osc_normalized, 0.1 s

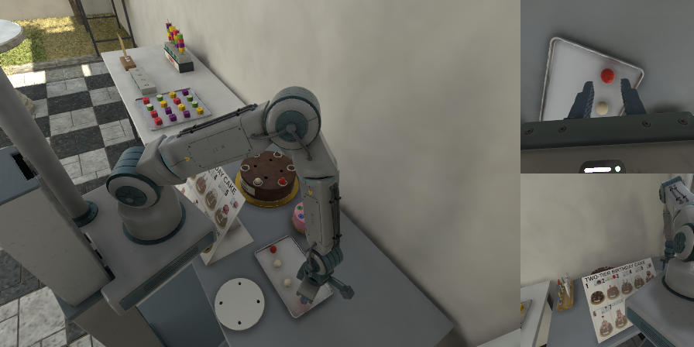R 279 -401 69, 0 0 -100, -98 -17 0, 37. Base. Camera -86 -489 882, 54 46 -70, 69 -72 6

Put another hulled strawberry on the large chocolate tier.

[-0.001, -0.002, -0.058, 0.000, 0.000, 0.000, 0.33, 0.000, 0.000, 0.000]
